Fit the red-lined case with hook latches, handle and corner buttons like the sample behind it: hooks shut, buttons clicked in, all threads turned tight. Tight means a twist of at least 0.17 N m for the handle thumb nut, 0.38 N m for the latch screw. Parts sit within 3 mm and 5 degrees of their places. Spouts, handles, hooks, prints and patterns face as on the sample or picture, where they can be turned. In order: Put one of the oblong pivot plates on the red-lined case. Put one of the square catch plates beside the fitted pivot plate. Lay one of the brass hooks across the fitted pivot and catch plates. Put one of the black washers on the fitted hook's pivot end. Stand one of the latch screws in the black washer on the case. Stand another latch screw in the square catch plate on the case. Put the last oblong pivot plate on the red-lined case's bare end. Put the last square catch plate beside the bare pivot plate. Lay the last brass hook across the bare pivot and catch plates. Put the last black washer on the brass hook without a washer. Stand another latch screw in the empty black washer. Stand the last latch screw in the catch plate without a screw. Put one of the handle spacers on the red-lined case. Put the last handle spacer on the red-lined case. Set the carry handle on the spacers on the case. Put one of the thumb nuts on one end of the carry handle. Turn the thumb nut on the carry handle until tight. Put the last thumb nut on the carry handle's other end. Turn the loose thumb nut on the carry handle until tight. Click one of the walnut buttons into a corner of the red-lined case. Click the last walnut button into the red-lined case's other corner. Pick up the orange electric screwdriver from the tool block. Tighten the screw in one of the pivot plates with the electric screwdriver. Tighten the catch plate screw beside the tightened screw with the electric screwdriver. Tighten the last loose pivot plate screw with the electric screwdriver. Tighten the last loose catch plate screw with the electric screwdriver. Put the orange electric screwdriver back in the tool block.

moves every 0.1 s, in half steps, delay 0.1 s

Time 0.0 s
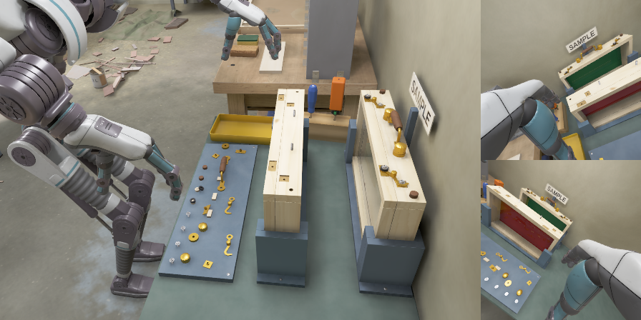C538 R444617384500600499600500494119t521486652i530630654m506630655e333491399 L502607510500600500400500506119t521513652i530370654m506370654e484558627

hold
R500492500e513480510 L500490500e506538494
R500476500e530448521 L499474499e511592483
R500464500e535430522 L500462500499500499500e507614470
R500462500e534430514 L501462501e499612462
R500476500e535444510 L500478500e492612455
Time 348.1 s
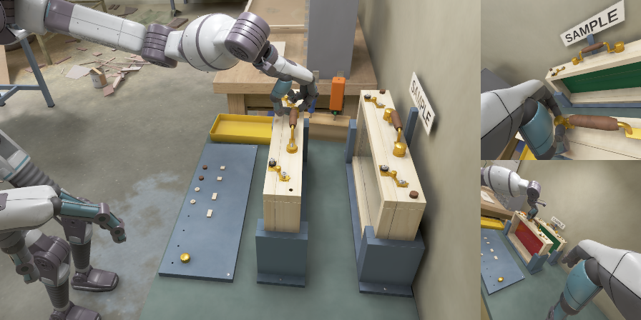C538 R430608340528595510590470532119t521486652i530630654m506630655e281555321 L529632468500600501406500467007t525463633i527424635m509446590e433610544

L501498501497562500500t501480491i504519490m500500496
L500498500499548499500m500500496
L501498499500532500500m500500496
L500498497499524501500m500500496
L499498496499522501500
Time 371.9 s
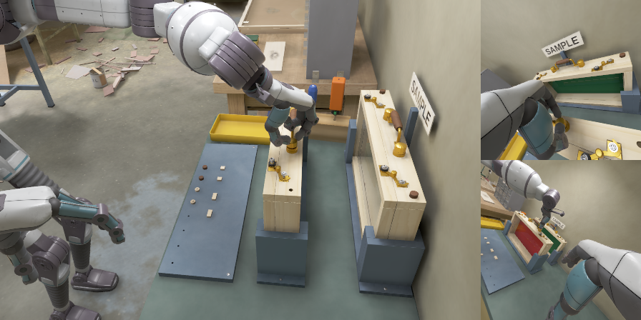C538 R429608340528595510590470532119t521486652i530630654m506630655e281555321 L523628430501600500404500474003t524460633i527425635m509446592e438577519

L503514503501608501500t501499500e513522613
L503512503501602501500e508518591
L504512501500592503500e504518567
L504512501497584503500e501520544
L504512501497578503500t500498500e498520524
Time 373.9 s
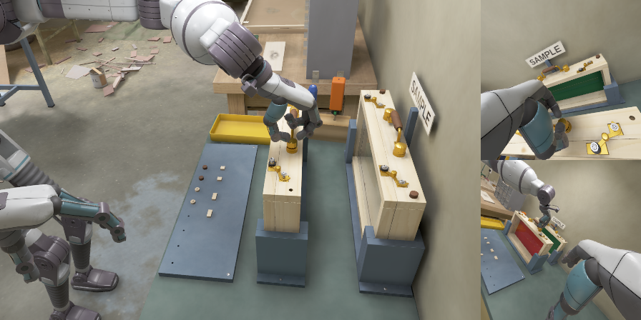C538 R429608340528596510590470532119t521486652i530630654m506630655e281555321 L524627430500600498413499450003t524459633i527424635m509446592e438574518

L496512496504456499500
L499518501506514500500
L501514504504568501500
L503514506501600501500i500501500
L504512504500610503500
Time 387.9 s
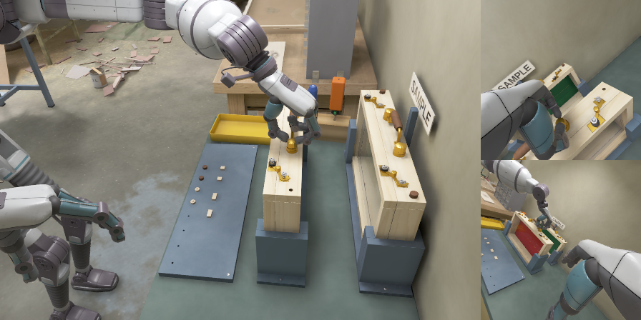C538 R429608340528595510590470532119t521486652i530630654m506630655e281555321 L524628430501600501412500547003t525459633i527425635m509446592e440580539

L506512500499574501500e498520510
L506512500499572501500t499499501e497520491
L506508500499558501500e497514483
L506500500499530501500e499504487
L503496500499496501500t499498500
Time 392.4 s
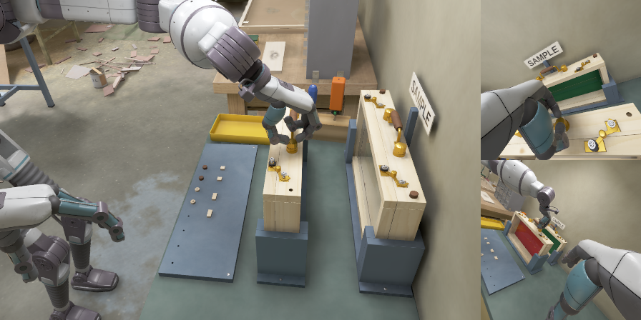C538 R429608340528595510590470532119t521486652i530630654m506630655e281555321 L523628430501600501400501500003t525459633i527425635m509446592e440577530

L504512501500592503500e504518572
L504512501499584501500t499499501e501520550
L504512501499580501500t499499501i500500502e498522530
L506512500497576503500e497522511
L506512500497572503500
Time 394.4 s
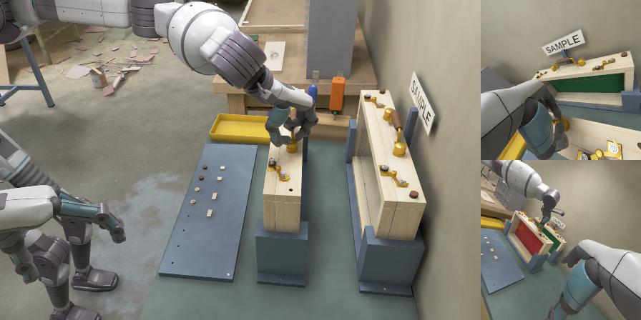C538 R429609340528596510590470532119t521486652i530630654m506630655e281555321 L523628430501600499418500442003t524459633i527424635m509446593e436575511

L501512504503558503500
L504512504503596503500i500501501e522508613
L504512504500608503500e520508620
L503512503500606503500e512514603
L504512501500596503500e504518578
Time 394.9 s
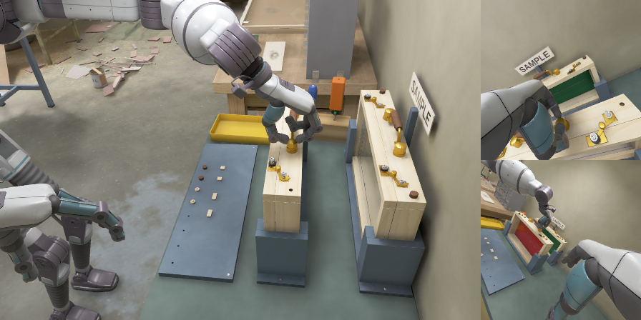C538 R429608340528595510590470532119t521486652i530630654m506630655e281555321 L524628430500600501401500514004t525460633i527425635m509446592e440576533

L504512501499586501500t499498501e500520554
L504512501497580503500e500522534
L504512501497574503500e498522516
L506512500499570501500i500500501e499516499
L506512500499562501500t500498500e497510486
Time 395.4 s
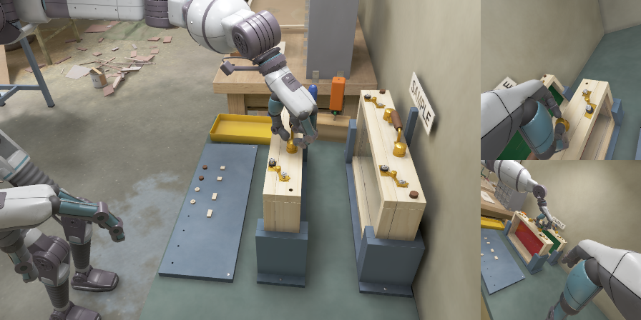C538 R429608340528595510590470532119t521486652i530630654m506630655e281555321 L524628430501600501435500576004t524460634i527425635m509446592e440580540

L506512500499538501500e499508487
hold
L503512500500504500500t499497500i499499501
hold
hold
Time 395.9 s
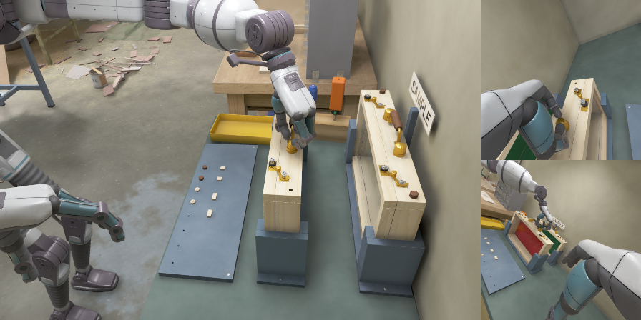C538 R429608340528595510590470532119t521486652i530630654m506630655e281555321 L524628430501600500449500586003t524460634i527425635m509446592e440580539

L506512500t499497500
L506510500
L506504500501506501500t499496500
L506498500500504503500
L503498500499478501500t500497499
L500500500500448500500i500500499e498506518
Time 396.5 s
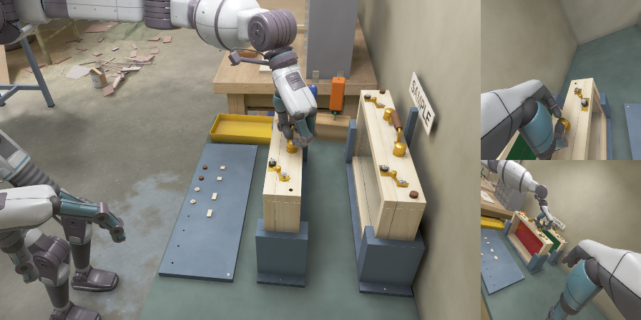C538 R430609340528596510590470532119t521486652i530630654m506630655e281555321 L525628430500600500444500583002t523457634i526424636m509446593e440579539

L497500500500432500500e498516510
L497500500499426499500t500501500
L499500501500422497500t500502500
L500498500501418499500t501503501
L499500499501408499500
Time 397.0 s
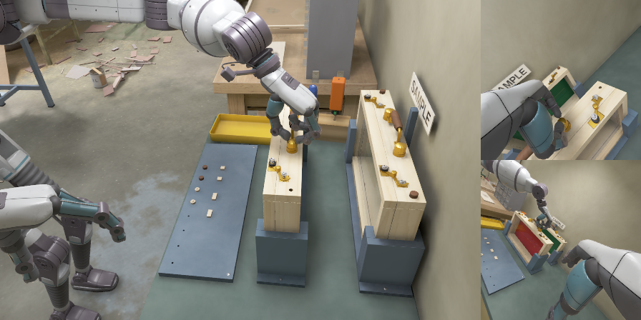C538 R429608340528596510590470532119t521486652i530630654m506630655e281555321 L524628430499600499402500521002t524458633i526424635m509446593e440580537

L496500499501398499500e492484412
L496500499503392500500
L497500497503398500500
L494512497504434499500e482490411
L496518499504482499500e495490472
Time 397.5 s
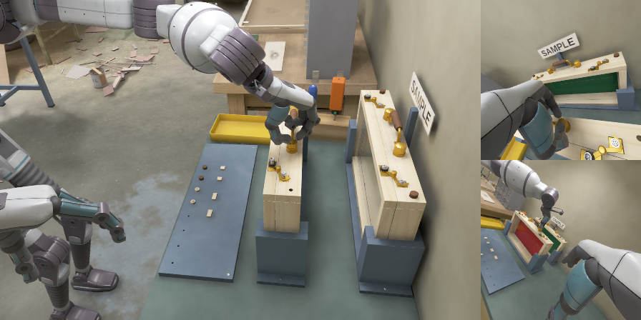C538 R429609340528596510590470532119t521486652i530630654m506630655e281555321 L523628430500600498415499447003t524459633i526424635m509446593e436577513

L501514504503542500500e512498550
L504514504503588503500e520508601
L504514504503606503500i500501501e517514615
L504512504500608503500e512514606
L504512501499598501500
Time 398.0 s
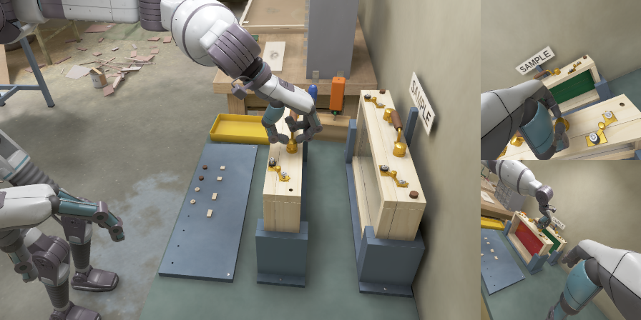C538 R429608340528595510590470532119t521486652i530630654m506630655e281555321 L524628430501600501401500514004t525460633i527425635m509446592e440577533

L504512501499586501500t499499500
L504512501499580501500
L506512500499576504500
L506512500499572504500
L506512500499570501500t499498501i500500502e497514480
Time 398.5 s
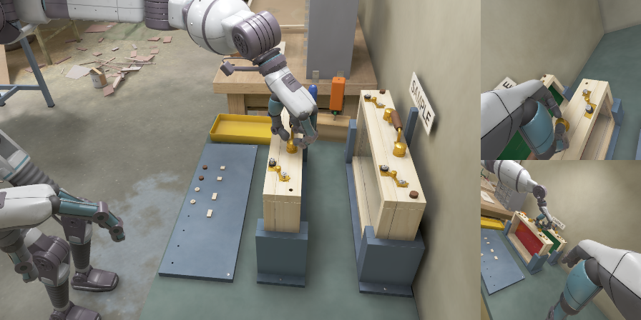C538 R429608340528595510590470532119t521486652i530630654m506630655e281555321 L524628430500600501435499576004t524460633i527425635m509446592e440582539

L506504500499548501500
L504498501t499497501
L503498500500482500500t499497500i499499501
L501498501500450500500t499497499e500502523
L499498501499434499500i500499499
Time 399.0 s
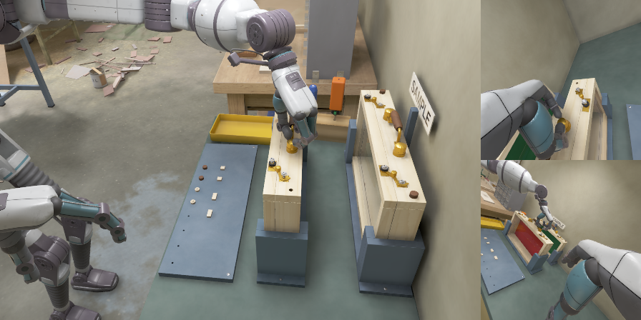C538 R430609340528596510590470532119t521486652i530630654m506630655e281555321 L524628430500600501433500574001t523457634i526425637m509446593e440582539

L499500501499428499500t500500499i500500499
L499500501500424500500t501501500i500500499
L497502500500420500500t501502500e502478473
L499500499501412499500
L497498497501400499500
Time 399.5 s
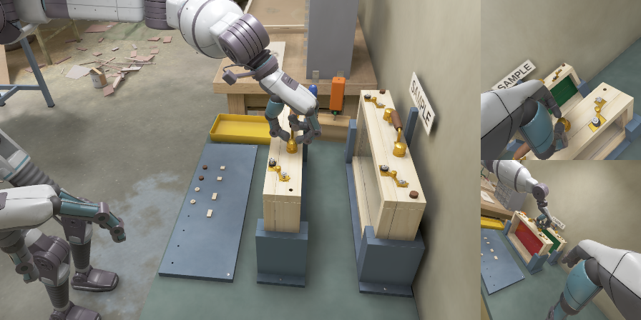C538 R430608340528596510590470532119t521486652i530630654m506630655e281555321 L524628430499600499400500508003t524459633i526425636m509446593e440578535

L496502499501392499500
L496500499503392500500e480484374
L494506497503422500500
L497512497504466499500
L501516501504524499500
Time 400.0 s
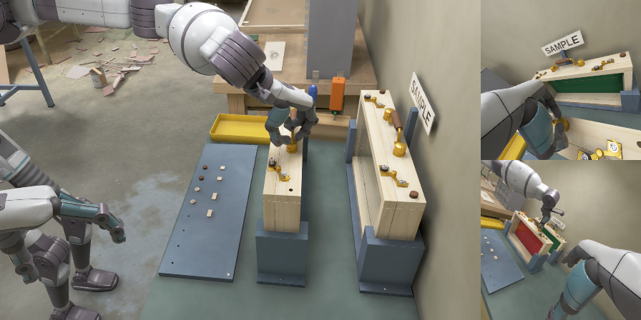C538 R429609340528595510590470532119t521486652i530630654m506630655e281555321 L523628430501600499415500448003t524459633i526424635m509446593e436577513

L503514503503576503500
L503514503503604503500
L503512503500610503500
L504512501499602501500
L504512501499592501500t500499501
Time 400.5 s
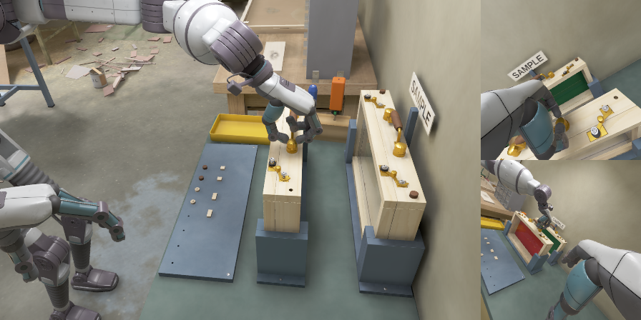C538 R429608340528595510590470532119t521486652i530630654m506630655e281555321 L524628430501600501406500534004t524460633i527425635m509446592e440581535

L504512501499584501500i500500501e501514538
L504512501499578501500t500498501
L506512500499574501500
L504512499500572503500i500500501
L504506499500554503500
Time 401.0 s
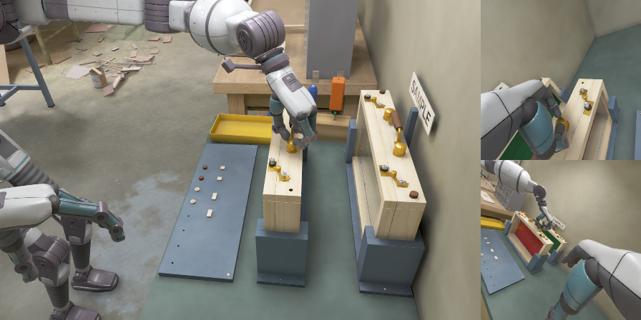C538 R429608340528595510590470532119t521486652i530630654m506630655e281555321 L524628430501600501444500583004t524460633i527425635m509446592e439584538

L504498499
L503496500499488501500t500498500
L501496501497454500500t500497500
L500498503499434499500
L497498500500428500500t500498499
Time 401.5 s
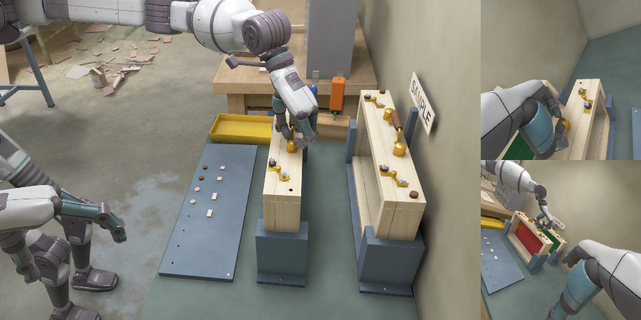C538 R430608340528596510590470532119t521486652i530630654m506630655e281555321 L524628430500600500425500566001t524457634i527425636m509446592e440583540

L497500500500424500500t500500499i500500499
L499502499500420500500t500501499
L499502499501412499500t500502500
L497500500501402499500
L496500499501394499500e490484398
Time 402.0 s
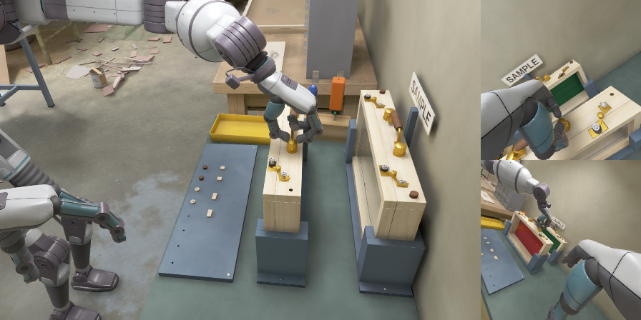C538 R430608340528596510590470532119t521486652i530630654m506630655e281555321 L524628431500600498400499490002t524458633i527425635m509446592e439581531

L494500497503390500500
L496504496504416499500e480474391
L497516497504462499500
L501514501503520500500
L501512504503572503500i500500501
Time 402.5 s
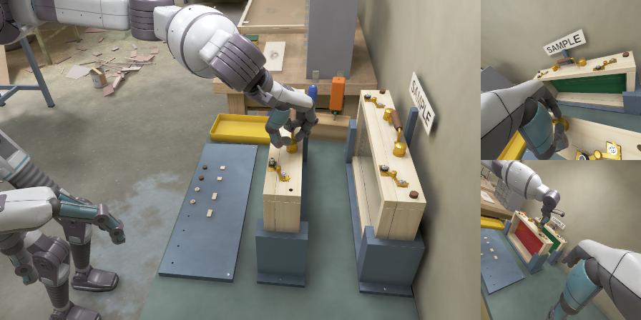C538 R429609339528595511590470532119t521486652i530630654m506630655e281555321 L523629429501600499412500452003t524459633i527424634m509446592e437578515

L503512506501602501500e520514615
L504512504500610503500e515514612
L504512501500602503500e506516589
L504512501499592501500t499499501e504518564
L504512501499584501500
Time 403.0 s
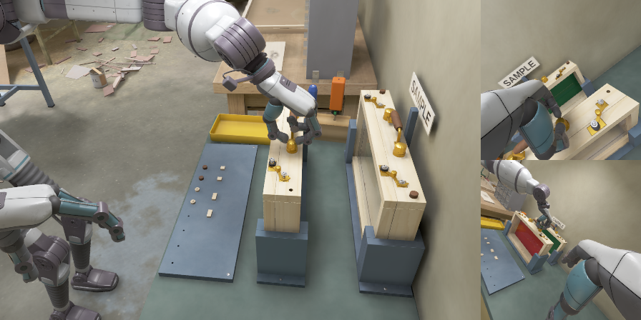C538 R429608340528595510590470532119t521486652i530630654m506630655e281555321 L524628430501600501408500539004t525460633i527425635m509446592e440580538

L504512501497578503500i499500502
L506512500497574503500
L506512500499572501500
L506508500499556501500t499498500
L506500500499528501500i499499501
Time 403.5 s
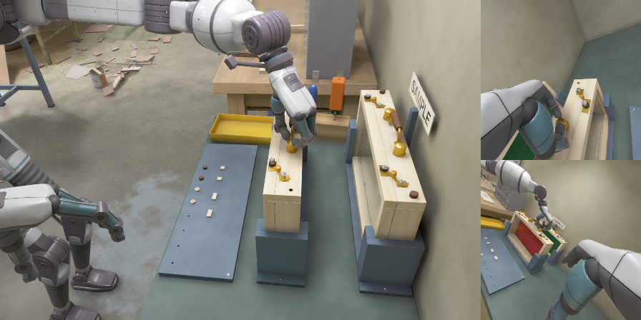C538 R429608340528595510590470532119t521486652i530630654m506630655e281555321 L524628430501600500450500586003t524460634i527426636m509446592e439584537

L504496501501494501500
L501498501500458500500t499498500
L499498501499436499500i500500499
L496498501499428499500
L497500500500424500500t501500500
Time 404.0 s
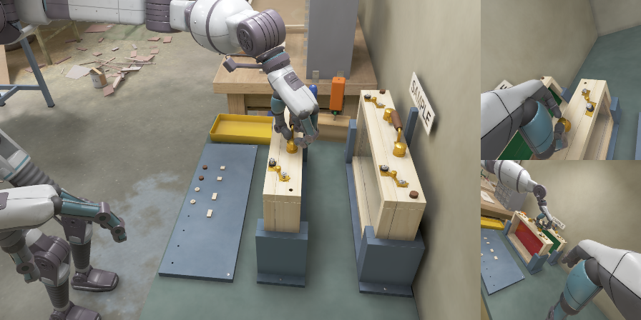C538 R429608340528595510590470532119t521486652i530630654m506630655e281555321 L524627430500600500417500556002t523458634i526425635m509446593e440582540

L499502499500420500500
L499502499501412499500t501501500
L497500500501402499500e496484428
L496500499501394499500
L496500496503390500500e478480375
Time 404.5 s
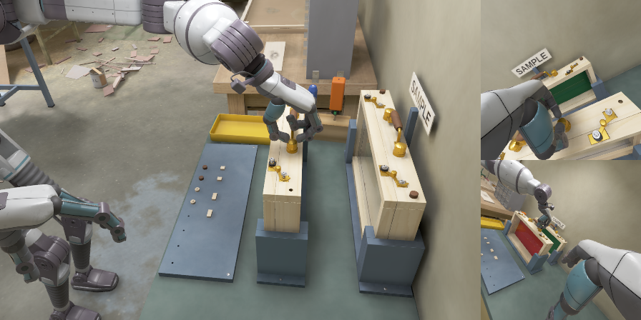C538 R429608340528596510590470532119t521486652i530630654m506630655e281555321 L524628430500600498404499472003t524459634i527425635m509446593e439580526

L494506494503414500500e480478388
L497512497504458499500e486488438
L500516503503514500500e504502513
L503514503501568501500e516510579
L504514504501600501500e520514612
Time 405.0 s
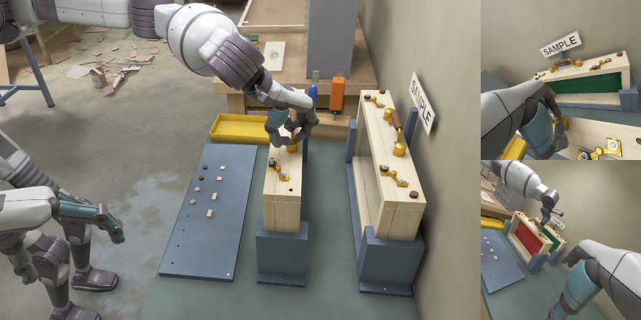C538 R429608340528595510590470532119t521486652i530630654m506630655e281555321 L523629430501600500403501475003t524459633i527424635m509446592e438577520

L504514504501608501500e515516612
L504514501500604503500e509514592
L504512501500592503500i500500501e505496568
L504512501499582501500e502496545
L504512501499578501500e500510525
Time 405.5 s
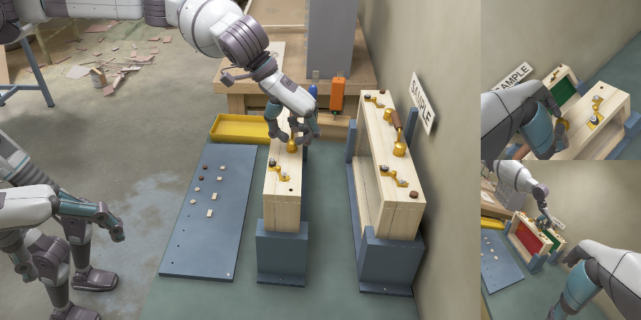C538 R429608340528595510590470532119t521486652i530630654m506630655e281555321 L524628430501600501414500550004t524460633i527425635m509446592e440577540

L504512501497574503500t500498500e499522507
L504512499499570501500e499518490
L504512499499560501500e497512480
L504512499499536501500e499508484
hold
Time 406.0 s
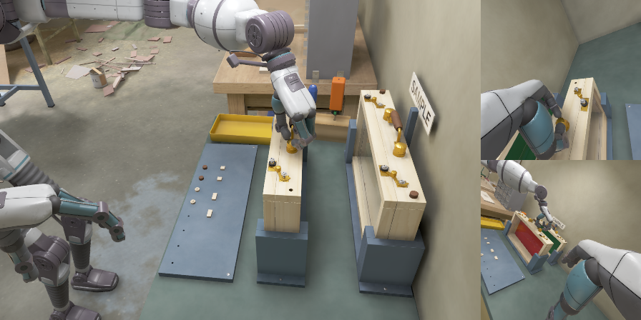C538 R429608340528595510590470532119t521486652i530630654m506630655e281555321 L524628430501600500453500588004t525460633i527425635m509446592e440579538

Lt499497501
Li499500502
L503510500t498497501
L504504499t498497500
L504500499500492500500
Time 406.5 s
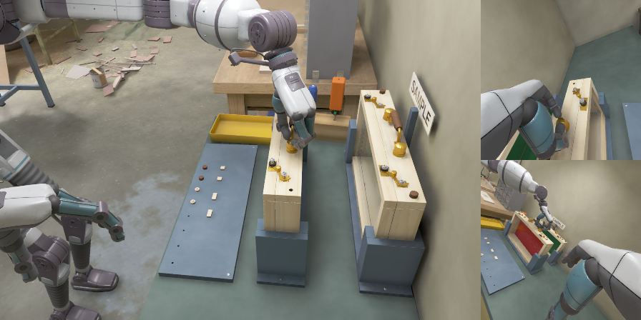C538 R429608340528595510590470532119t521486652i530630654m506630655e281555321 L524628430500600500452500588003t524459634i526425637m509446592e440579538

L503500500500468500500i500499500
L501500501500446500500i500500499e500506517
L499500501500434500500t500498499e496530507
L497500500500426500500t501501499i500500499e494536491
L499500499499420499500
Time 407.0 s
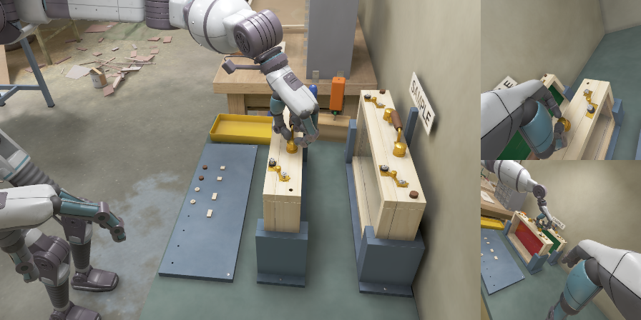C538 R429608340528596510590470532119t521486652i530630654m506630655e281555321 L524628430499600500417499556001t523457633i526425636m509446593e440583540

L499500499500416497500t501502500
L497500500501406499500e498486438
L496500499503396500500
L497500497503392500500
L494504494504400499500e478476378
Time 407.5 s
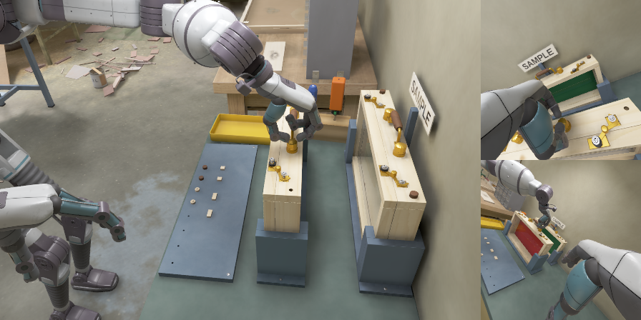C538 R429608340528596510590471532119t521486652i530630654m506630655e281555321 L524628430499600498408499461003t524459633i526425635m509446593e438581522

L494510497504438499500e484478418
L497514500504488499500e495494480
L501514504503548500500e512508555
L503514503501590501500e520514606
L504514504500608503500e519516616
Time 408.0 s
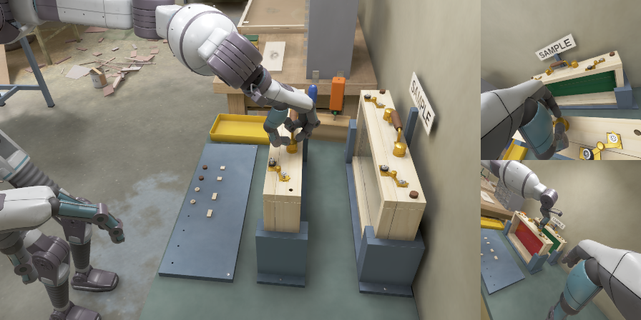C538 R429608340528595510590470532119t521486652i530630654m506630655e281555321 L523629430501600500403501476004t525459633i527424635m509446592e438579523

L503514503500608503500i500501501e510518602
L504514501500598503500t499499501e504520575
L504514501500588503500e501520550
L503514500499582501500t498498501e500520531
L503514497497578503500
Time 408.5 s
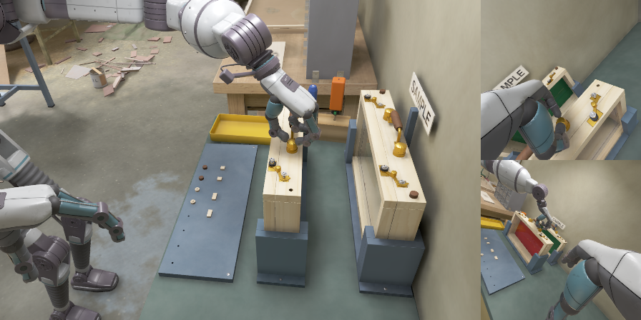C538 R429608340528595510590470532119t521486652i530630654m506630655e281555321 L524628430501600501423500564004t525459633i526424635m509446592e440582540

L504514499497574503500
L504512499499566501500t498498501
L506506500499542501500i500502500
L506498500499512501500
L504498501500474500500
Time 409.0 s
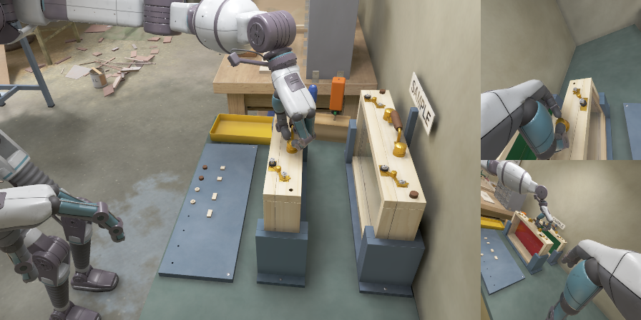C538 R429608340528595510590470532119t521486652i530630654m506630655e281555321 L524628430501600500451500587003t524459634i526425636m509446592e439584537

L501500501500444500500
L499500501500432500500i500499500
L497500500499426499500t500499500
L497500500499422499500t501500499
L497502500500418500500t501501499
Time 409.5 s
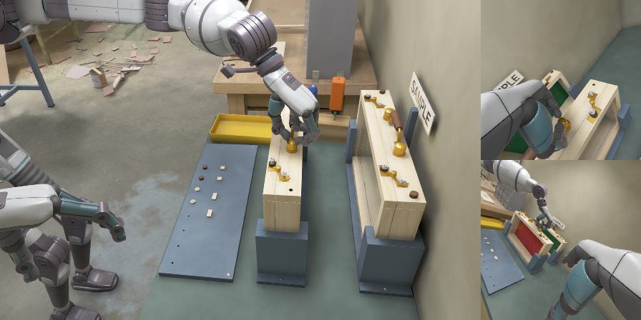C538 R429608340528595510590470532119t521486652i530630654m506630655e281555321 L524628430500600500410500543001t523457634i527425636m509446593e440582539

L499502499500408500500
L497500497501398499500t501501500e492486412
L497500497503392500500
L494500497503396500500e480476374
L494510497504434499500
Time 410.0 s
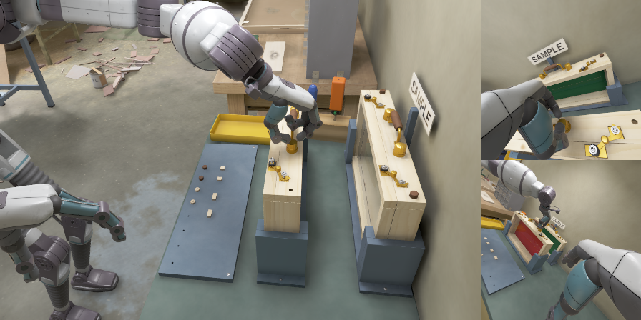C538 R429609340528596510590470532119t521486652i530630654m506630655e281555321 L523628430500600498414499449003t524459633i527425636m509446593e437579516

L499514499504484499500
L501516501503542500500e511506548
L503516503503588503500e520508601
L503516503503608503500i500501500e517516615
L504516501500608503500e510518605
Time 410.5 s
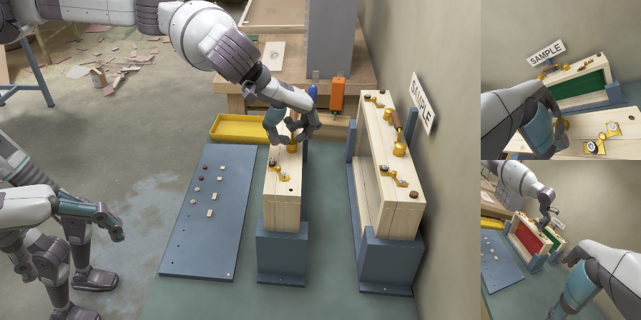C538 R429608340528595510590470532119t521486652i530630654m506630655e281555321 L524629430501600501400501494003t525459633i526424635m509446593e439579528

L504514499499598501500t498500501e506504581
L503514500497586503500t498499501e504492558
L504514501499580504500e501502535
L506514503500576503500t498498501e498518516
L507514501499572501500t497498501e499518501
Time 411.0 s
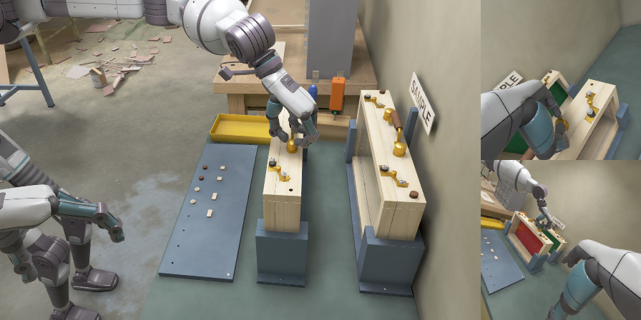C538 R429609340528595510590470532119t521486652i530630654m506630655e281555321 L523628429501600502426500567004t526460633i526424635m509446593e440578540

L507514501497568503500e497514486
L507514501497550503500i500502500e497514480
hold
Li500502500
Lt497498501
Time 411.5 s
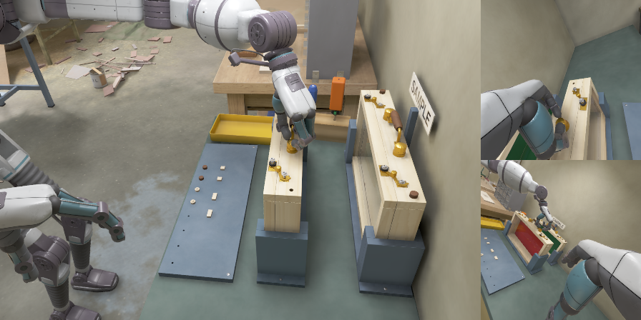C538 R429608340528595510590470532119t521486652i530630654m506630655e281555321 L524628430501600500453500588004t525459633i526424636m509446592e440580538

Lt497499501i500501500
L506506500t497504501i500497500
L506496500500500500500t497508501i499492500
L504492499500480500500t498510501i499491500
L499492499500454500500t501506500i499495500e500500517
L496496501500438500500t502502499e498514516
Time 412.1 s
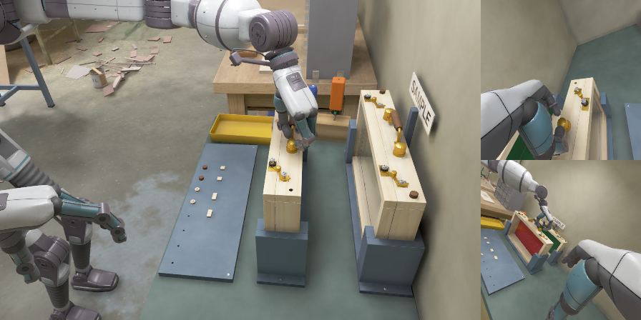C538 R430608340528596510590470532119t521486652i530630654m506630655e281555321 L525627430500600501439499579017t522468634i525416636m509446593e440579540

L497500503499428499500t502499499
L500500503499424499500
L500498500501420499500
L497504500501412499500
L496502499501406499500e495486429
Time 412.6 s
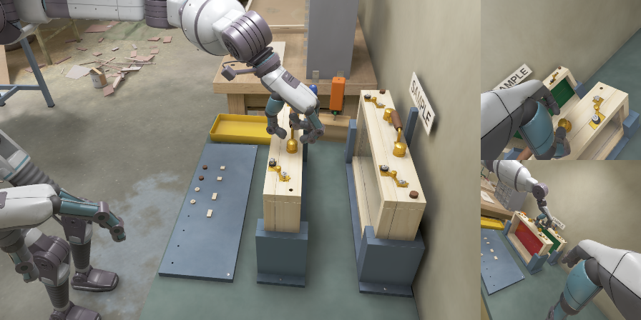C538 R430608340528596510590470532119t521486652i530630654m506630655e281555321 L524627430500600499402500519016t524467633i525416636m509446593e440579535

L496500499501404499500
L497496497503422500500
L497502500503460500500
hold
L500502503503498500500
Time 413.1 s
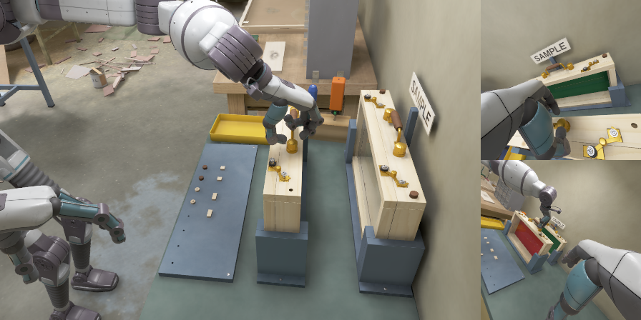C538 R429609340528596510590470532119t521486652i530630654m506630655e281555321 L524627430500600499406500466016t524467633i525416636m509446593e438577521

hold
hold
hold
L500508500
L501516501
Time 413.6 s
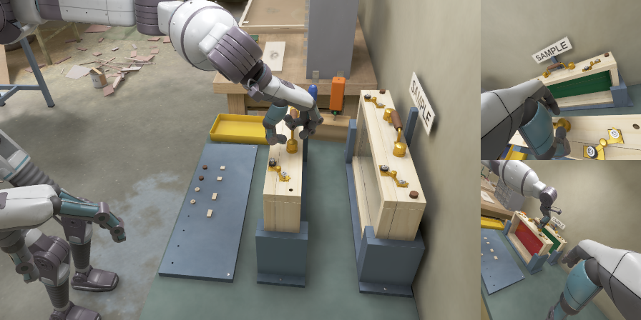C538 R429608340528595510590470532119t521486652i530630654m506630655e281555321 L524627430500600500406500466016t524467633i525416636m509446592e438577520

L500520503
L500518500
hold
Lm500500501
hold
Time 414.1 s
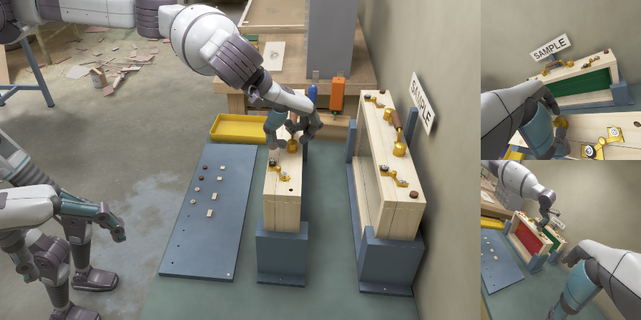C538 R429608340528596510590470532119t521486652i530630654m506630655e281555321 L524631430500600500406500466016t524467633i525416636m509446592e438579520

hold
L499504501500502500500t500499500i500502500
Lt501496500i501505500
L500504500500502500500i501505500e501494504
Lt500496500i501505500
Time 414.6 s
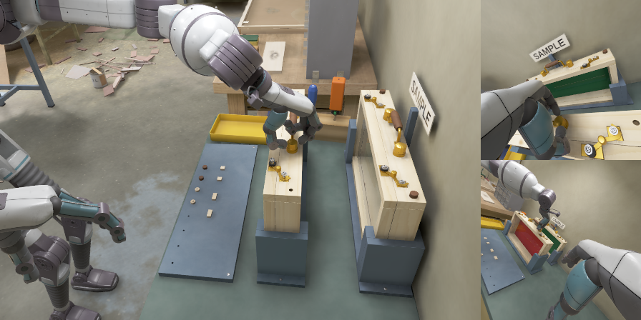C538 R429609340528596510590470532119t521486652i530630654m506630655e281555321 L524631430500600501406501467010t524464633i526420636m509446592e438578520

L501504501499504501500i501505500
L500502503499510501500t500503500i500501500
L501502501500530500500t501496497i501507496m500500499
L501502501500552500500t501488494i502514492m500500496
L501500501499564501500t502481492i504518490
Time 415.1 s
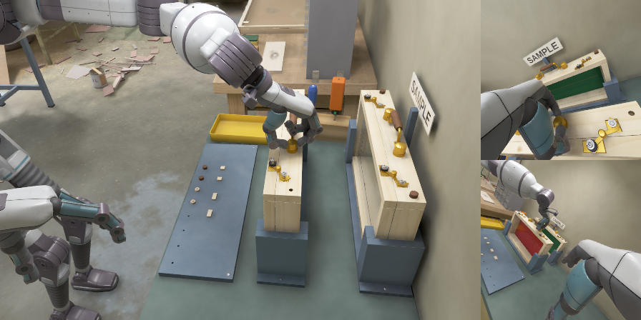C538 R430609340528595510590470532119t521486652i530630654m506630655e281555321 L524632430500600501401500488008t525463632i526423635m509446591e439579527

L501498501499566501500m500500496e505506562
L501500499497566500500t500481492i503519491m500500496
L500500497497564500500m500500496
L500500497497548503500i501519490m500500496e501504530
L501500499497532503500m500500496
